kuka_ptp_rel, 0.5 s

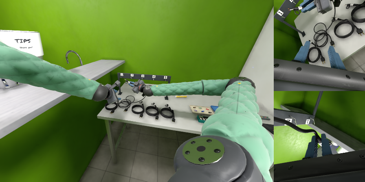R joints 50 95 -63 121 -28 -29 82, 734 -598 208, 100 2 0, -1 82 -57, 12. L joints 128 -3 -121 109 29 -24 -122, 631 -387 212, 40 -74 -54, -74 9 -67, 49. Torso joints 573. Camera 124 -73 542, 63 -63 -45, -70 -71 0

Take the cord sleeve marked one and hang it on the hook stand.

R: PTP_REL {A1 0.61, A2 -4.69, A3 1.33, A4 0.74, A5 9.11, A6 -20.59, A7 0.38}
R: GRIP(0.0)
